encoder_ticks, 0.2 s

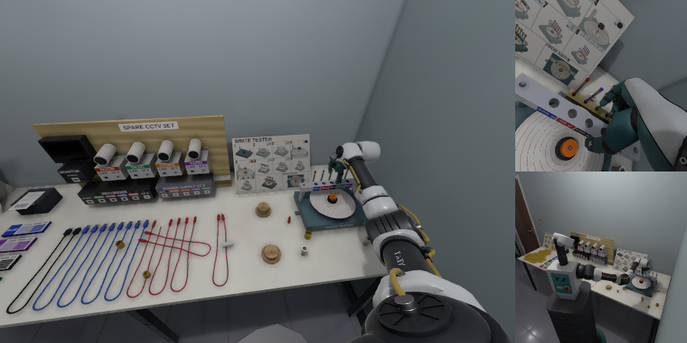R joints 33 50 60 44 -64 -4, 501 -655 189, 1 1 -100, 94 -34 0, 39, tips 15 9 125, 15 82 125, 6 44 75, -10 40 66, -21 39 59. Torso joints 423. Base. Camera 70 -46 738, 70 -35 -62, -45 -89 0
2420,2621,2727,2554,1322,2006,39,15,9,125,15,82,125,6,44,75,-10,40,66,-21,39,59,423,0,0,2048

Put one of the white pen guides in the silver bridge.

2421,2621,2727,2554,1322,2006,25,15,20,125,15,74,125,6,43,75,-10,40,66,-21,39,59,423,0,0,2048
